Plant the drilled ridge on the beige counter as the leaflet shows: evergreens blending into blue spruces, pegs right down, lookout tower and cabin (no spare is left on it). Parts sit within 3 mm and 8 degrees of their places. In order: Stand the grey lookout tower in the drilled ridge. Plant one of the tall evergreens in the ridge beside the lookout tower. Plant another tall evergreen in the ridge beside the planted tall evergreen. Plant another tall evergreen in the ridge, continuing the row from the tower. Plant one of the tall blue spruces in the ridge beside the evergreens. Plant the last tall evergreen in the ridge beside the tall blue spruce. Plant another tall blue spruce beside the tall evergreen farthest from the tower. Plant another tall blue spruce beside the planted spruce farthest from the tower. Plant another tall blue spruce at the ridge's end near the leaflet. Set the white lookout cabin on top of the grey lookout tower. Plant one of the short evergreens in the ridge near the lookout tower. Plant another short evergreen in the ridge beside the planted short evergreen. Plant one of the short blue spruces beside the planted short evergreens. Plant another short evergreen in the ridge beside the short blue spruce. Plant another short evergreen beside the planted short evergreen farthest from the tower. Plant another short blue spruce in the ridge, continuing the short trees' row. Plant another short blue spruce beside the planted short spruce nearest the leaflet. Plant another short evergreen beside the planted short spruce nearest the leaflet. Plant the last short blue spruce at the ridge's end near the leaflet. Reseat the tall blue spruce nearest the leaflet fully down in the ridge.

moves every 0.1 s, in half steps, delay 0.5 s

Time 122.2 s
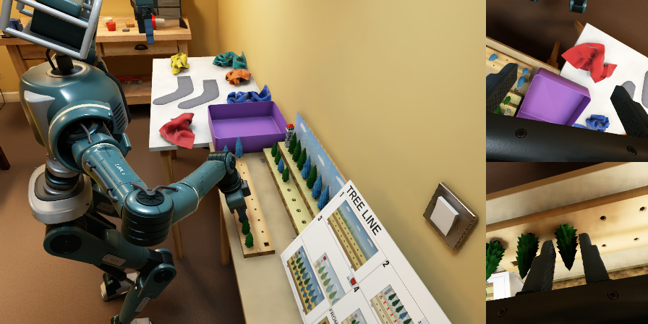C537 R507683424531595507481499598026e461611353 L426581512500600499457500590110e376551562

hold
R500490500500500500497
R500478500
R500468500
R507464501
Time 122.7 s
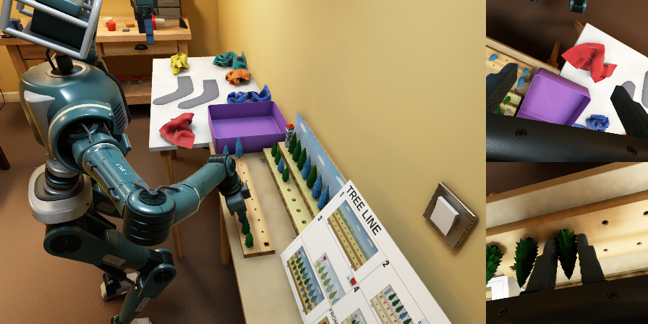C537 R507684424531595507481499598023e461611353 L426581512500600499457500590110e376551562

R533460508500498500500e512482510
R562462517e531474527
R578470533500498500500
R585480550
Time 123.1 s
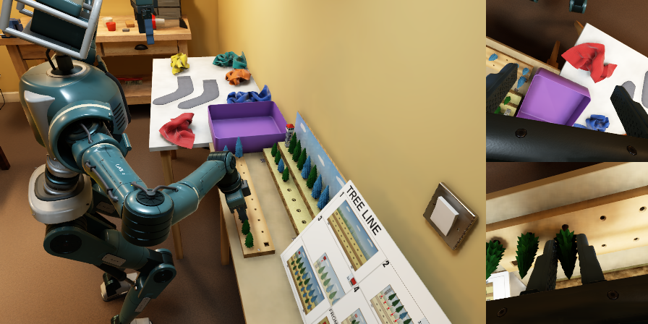C537 R507680424531595507481499598023e460611353 L426581512500600499457500590110e376551562

R579488566500498500500
R573492576500496500500
R567496583e555482589
R564498585
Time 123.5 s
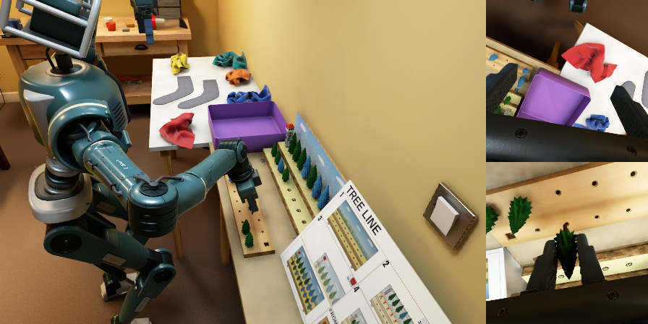C537 R519672428530595508480499598023e467606358 L426581511500600499457500590110e376550562

R558504578501498497500
R550510569
R534516546500498500500
R515520522
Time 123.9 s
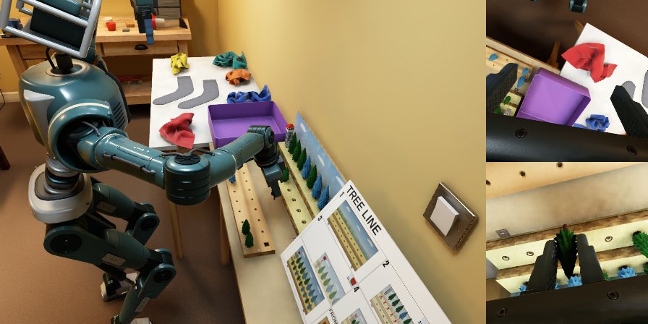C537 R535670444530595508478498598023e480602376 L426581511500600500457500590110e376550562

R504514505
hold
hold
hold
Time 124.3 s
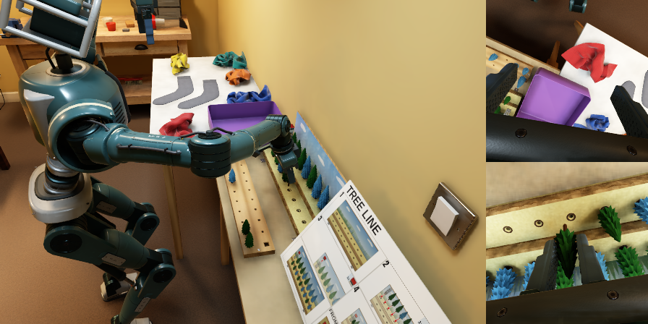C537 R546672459529595509477498597023e487603393 L426581512500600499457500590110e376550562

R500514500
R498528501499500498500
R498530501
R500524500
R500520500
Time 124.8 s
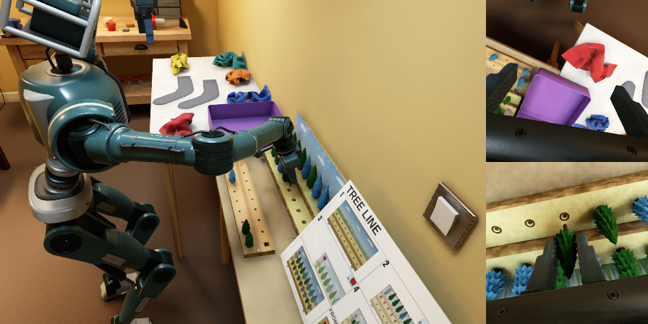C537 R546674459530595509476498597023e487604394 L426581512500600499457500590110e376550562

R500516500
hold
hold
hold
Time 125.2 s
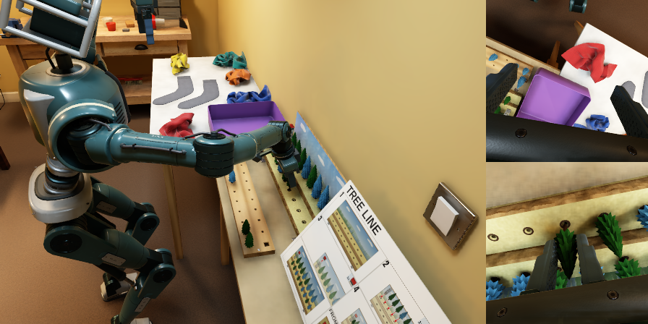C537 R546679459530595509476499597023e488607395 L426581512500600499457500590110e376550562

R500504500500500500508
hold
hold
hold
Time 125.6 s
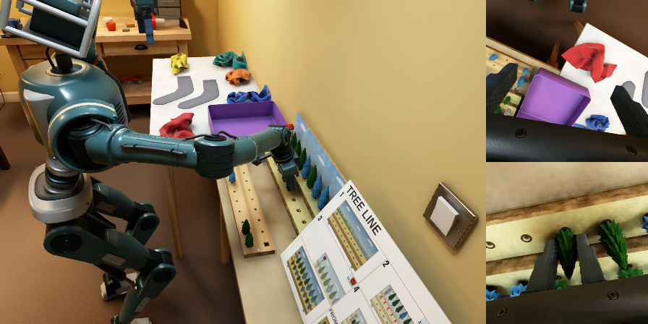C537 R546681459530595509477499597023e488607395 L426581512500600499457500590110e376550562

hold
hold
R489486496
R477470494
R454458489
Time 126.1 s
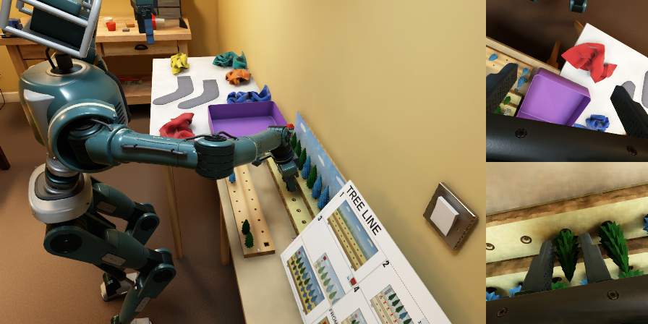C537 R546682459530595509477499597031e488608395 L426581512500600499457500590110e376550562

R431454487e482470453
R416462501e483468466
R411476519501500502500
R411488537
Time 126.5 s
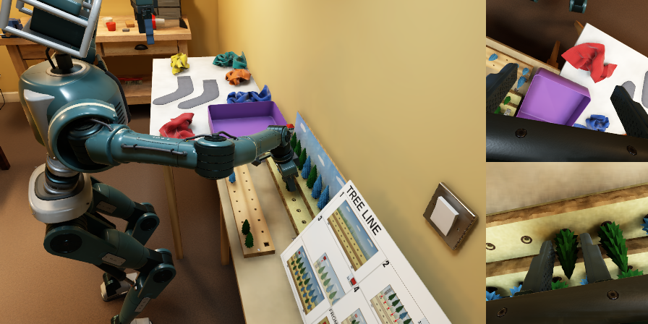C537 R544680459530595509476499597031e487606393 L426581512500600499457500590110e376550562

R412492548
R411494550
R413496545
R419502526
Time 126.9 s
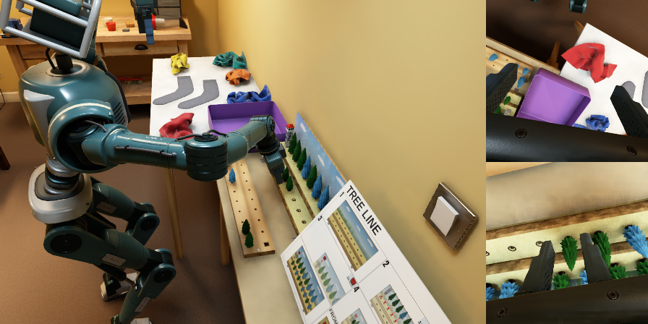C537 R529671458531595509476499597031e484600385 L426581511500600499457500590110e376551562

R429508506
R456516497
R483522497
R496516500
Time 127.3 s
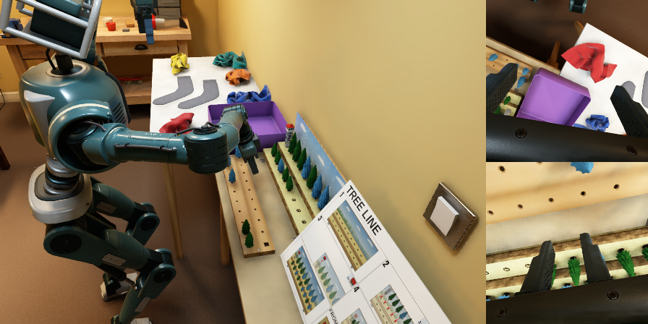C537 R509669468530595509476498597031e486598391 L426581512500600499457500590110e376551562

hold
R500500500
hold
R502504499
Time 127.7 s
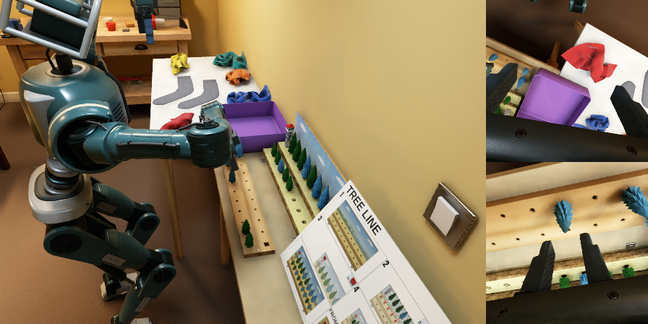C537 R497672470530595509476498597031e486599393 L426581511500600499457500590110e376551562

R502516499e502500504
R500532500
R500542500
R500544500500498500497
R500534500
